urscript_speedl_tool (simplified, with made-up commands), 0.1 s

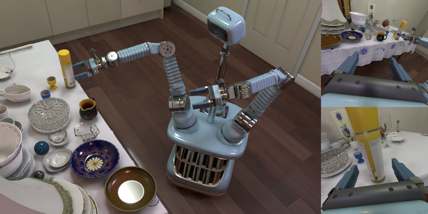R -445 1005 1361, -92 18 -35, -35 0 94, 94. L 189 905 1041, -96 26 -3, -3 0 100, 85. Camera 1855, 2 68 74, 100 -4 0

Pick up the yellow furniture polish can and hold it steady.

right: speedl(in_tool([0.020, -0.002, 0.118, 0.00, 0.00, 0.00]), a=5)
right: rq_move(0)
left: speedl(in_tool([0.000, 0.000, 0.000, 0.00, 0.00, 0.00]), a=5)
left: rq_move(24)
